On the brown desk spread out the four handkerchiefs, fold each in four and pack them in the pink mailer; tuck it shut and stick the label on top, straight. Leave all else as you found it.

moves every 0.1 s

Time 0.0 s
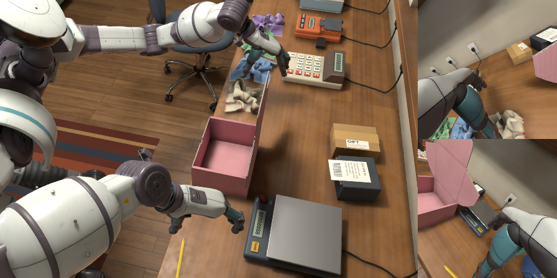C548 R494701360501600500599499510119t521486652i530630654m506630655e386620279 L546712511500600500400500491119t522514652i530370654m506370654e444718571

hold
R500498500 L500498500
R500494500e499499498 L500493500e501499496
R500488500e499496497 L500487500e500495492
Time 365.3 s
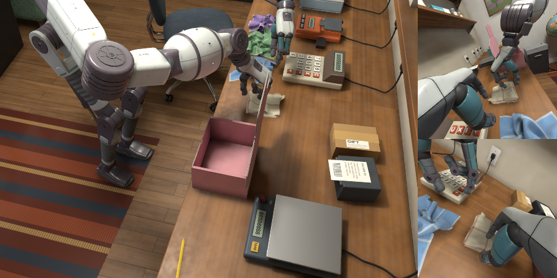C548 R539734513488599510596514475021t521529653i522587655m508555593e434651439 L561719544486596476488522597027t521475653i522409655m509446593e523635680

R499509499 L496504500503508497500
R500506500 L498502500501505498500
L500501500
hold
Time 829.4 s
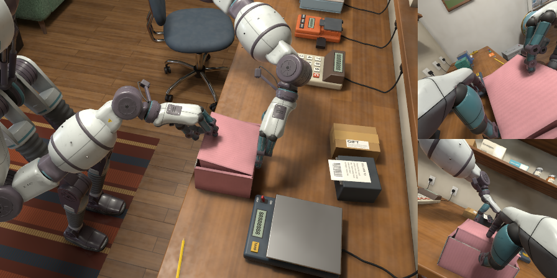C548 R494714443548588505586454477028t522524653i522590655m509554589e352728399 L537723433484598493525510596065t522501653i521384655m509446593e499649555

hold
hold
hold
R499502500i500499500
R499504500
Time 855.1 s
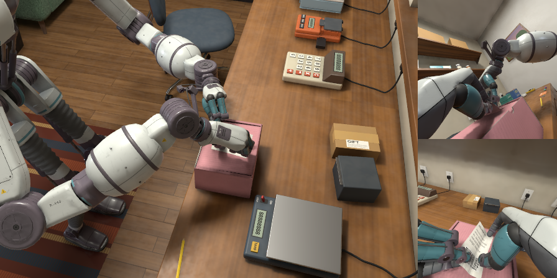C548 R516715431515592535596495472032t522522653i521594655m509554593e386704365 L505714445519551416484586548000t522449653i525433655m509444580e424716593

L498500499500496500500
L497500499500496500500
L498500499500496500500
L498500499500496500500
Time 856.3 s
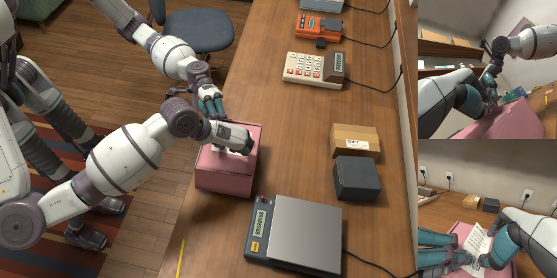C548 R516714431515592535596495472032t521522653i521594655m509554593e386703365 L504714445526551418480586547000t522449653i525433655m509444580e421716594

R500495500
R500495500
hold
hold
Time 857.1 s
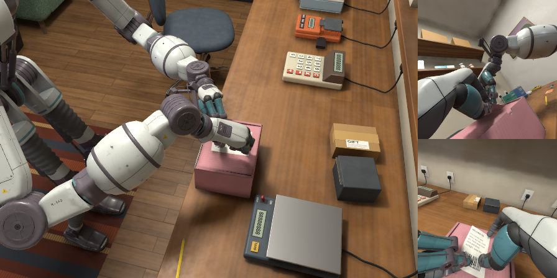C548 R516712431513593535596497473032t521521653i521594655m509554593e388702365 L504714445526551418480586547000t522449653i525433655m509444580e421716594

R502500499502500508500 L501500500500502500500
R502499499503499510500 L501500500500503500500
R502498499503498511500 L501500500500503500500
R502499498502499511500 L501500500500503500500
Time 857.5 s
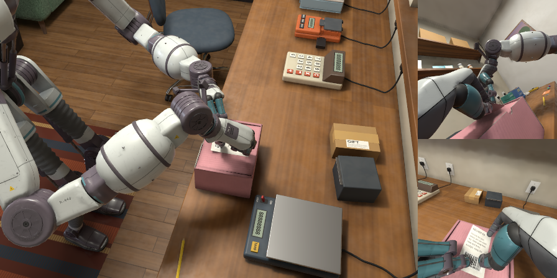C548 R516712430499592539596512474032t521521653i521594655m509554593e394700365 L504714445522551417482586548000t522449653i525433655m509444580e422716593

R502498498502499509500
R501499499502499506500 L500500500500502500500
R500499500501500504500
hold
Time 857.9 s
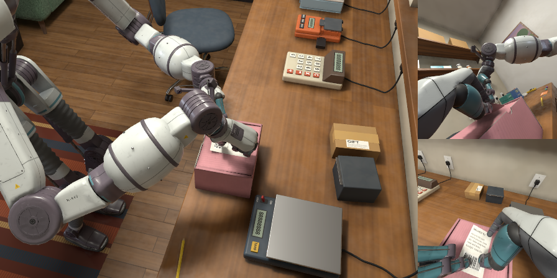C548 R516711430491591541595521475032t521521653i521594655m509554593e399698365 L504714445520551416483586548000t522449653i525433655m509444580e423716593

Li500504499
hold
hold
R500501500
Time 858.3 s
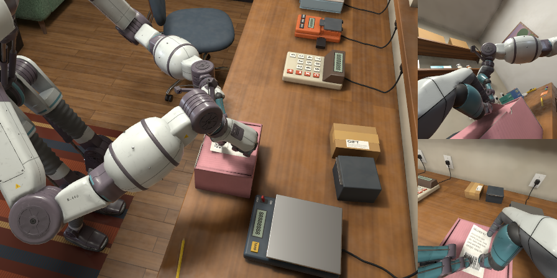C548 R516711430491591541595521475032t521521653i521594655m509554593e399698365 L504714445520551416483586548000t522449653i525433655m509444580e423716593

R500502500
R500503500
R500503500
R500503500
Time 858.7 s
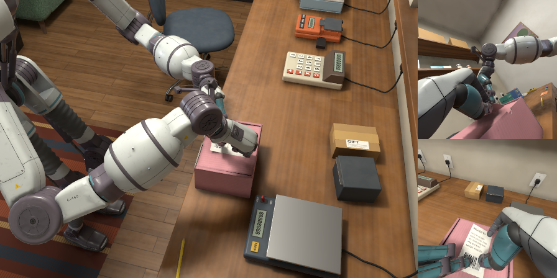C548 R516713430491591541595521475032t521521653i521594655m509554593e399698366 L504714445520551416483586548000t522449653i525433655m509444580e423716593

R500502500
R500502500
R500503500
R500503500
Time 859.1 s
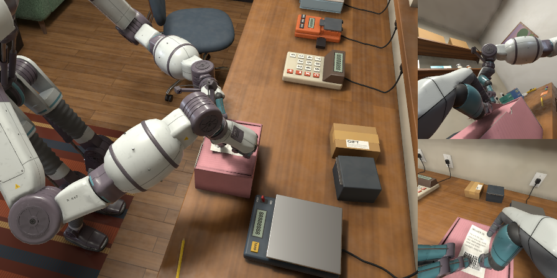C548 R516714430491591541595521475032t521521653i521594655m509554593e398699366 L504714445520551416483586548000t522449653i525433655m509444580e423716593

R500503500
R500503500
R500500500
hold
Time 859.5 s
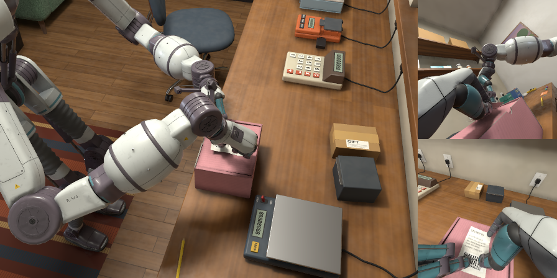C548 R516714430491591541595520475032t521521653i521594655m509554593e398699366 L504714445520551416483586548000t522449653i525433655m509444580e423716592

hold
hold
hold
hold
hold
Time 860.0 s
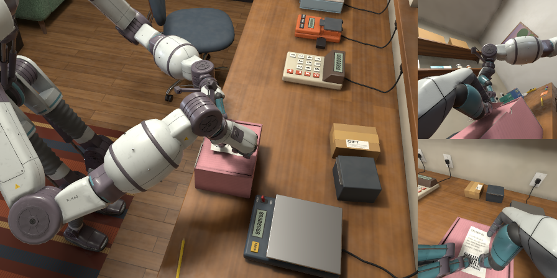C548 R516714430491591541595520475032t521521653i521594655m509554593e398699366 L504714445520551416483586548000t522449653i525433655m509444580e423716593

L501500501
Ri500501499 L501501502
R500501500 L501501503
Ri500501500 L500501503
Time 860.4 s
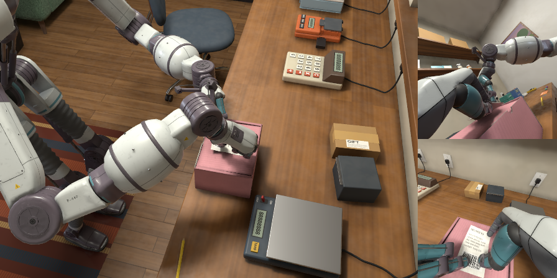C548 R516714430491591541595521475032t521521653i522594654m509554593e398699366 L504714446520551416483586548000t522449653i525433655m509444580e423716593

L500501503
L500501503
hold
hold
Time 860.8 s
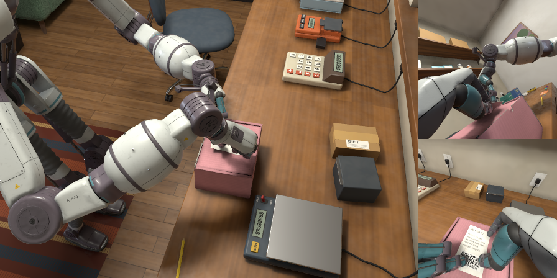C548 R516714430491591541595520475032t521521653i522594654m509554593e398699366 L504714447520551416483586548000t522449653i525433655m509444580e422716593

hold
L500499500t501498499i500502499
Lt499500500i500501500
L500499500t500501500i500499500
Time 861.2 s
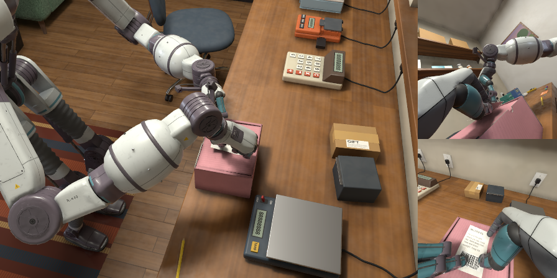C548 R516714430491591541595520475032t521521653i522594654m509554593e398699366 L504714447520551416483586548000t522450652i525432655m509444580e422716593

L500499500i500499500
Lt501501500i500498500
Ri499501501 L500499500t501502500
Lt500506500i499495500m500500501
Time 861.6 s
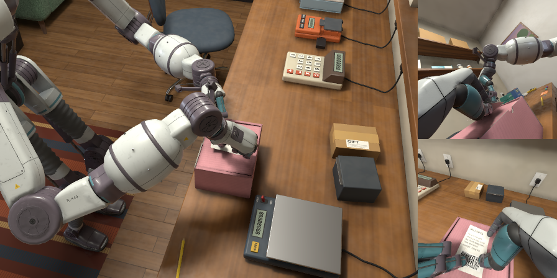C548 R516714430491591541595520475032t521521653i522594655m509554593e398699366 L504714447520551416483586548000t522451653i525431655m509444580e422716593

Lt500508500i499494500m500501506
Lt500508500m500500505
Lt501506500m500501508
Lt501504500m500501506
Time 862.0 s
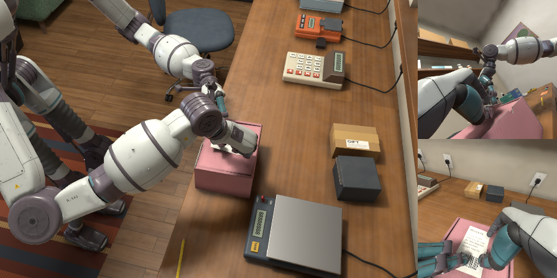C548 R516714430491591541595520475032t521521653i521593655m509554593e398699366 L504714447520551416483586548005t521461653i524425655m509445587e422716593

Ri499502499
Lm500500503
L500500501t500501501i500499500
L499500502t500500501
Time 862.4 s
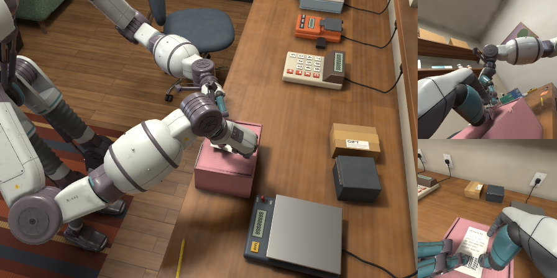C548 R516714430491591541595520475032t521521653i521594654m509554593e398699366 L504713447520551416483586548007t521463653i524424655m509446592e422716593

L498500505
L496500508t501498500
L495500511t500498500
L494500512
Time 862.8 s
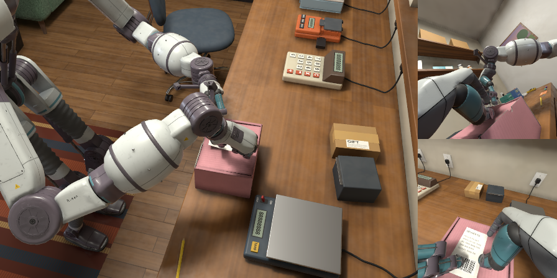C548 R516714430491591541595521475032t521521653i521595654m509554593e398699366 L503714450520551416483586548006t522462654i524424655m509446593e420716596

L494499513t500501500i500498500
L494500513
L495499514
L495498514t500501499e493495512
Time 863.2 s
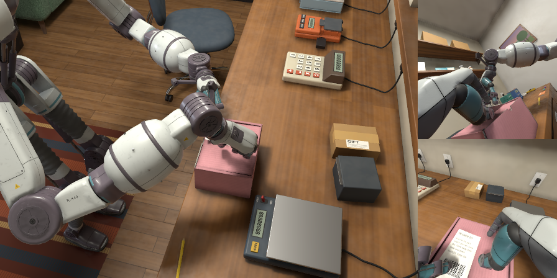C548 R516714430491591541595521475033t521521653i521595654m509554593e398699366 L501713456520551416483586548008t522463654i524422655m509446593e415715600

L496496514
Ri500500501 L496495513
L496495512
L497495512t500499500
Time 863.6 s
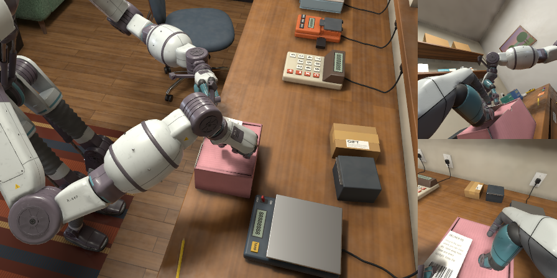C548 R516714430491591541595520475032t521521653i521594655m509554593e398699366 L499711461520551416483586548009t522463653i524422655m509446593e413712605

L498496509
L498498506
Ri500500499 L500499503
hold
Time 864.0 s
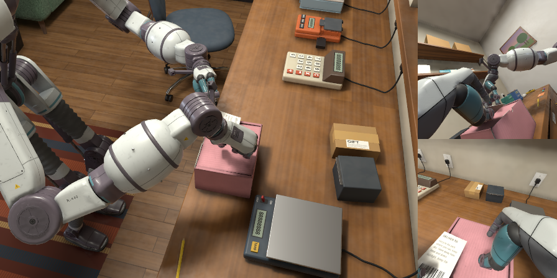C548 R516714430491591541595520475032t521521653i521594655m509554593e398699366 L498710464520551416483586548008t522462653i524422655m509446593e411711607

Lt499500501
hold
hold
hold
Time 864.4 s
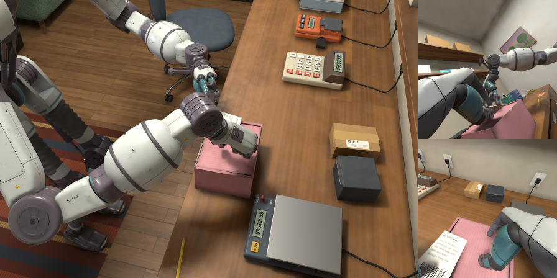C548 R516714430491591541595521475032t521521653i521594654m509554593e398699366 L498710464520551416483586548008t521462654i524422655m509446593e411711607

R500499500 L500499500
R500497500
R500493500 L500498500
R500491500 L500498500t501500500
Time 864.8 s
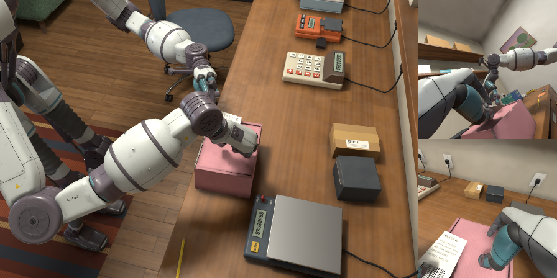C548 R516713430491591541595521475032t521521653i521594654m509554593e399698366 L498710464520551416483586548008t521462654i524422655m509446593e412711607

R500490500 L500498500
R501491500 L500499500
R501492501 L501498497t500500499
R501493501 L502499494
